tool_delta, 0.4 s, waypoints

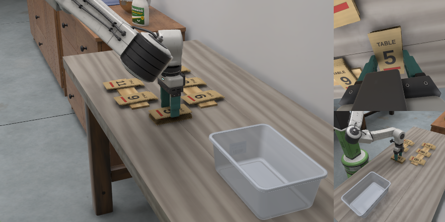R 12 666 1385, 0 100 0, 40 0 -92, 66. Base. Camera 1498, 0 44 90, 100 0 0

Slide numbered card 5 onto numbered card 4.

R500503507500500500511 B500500500
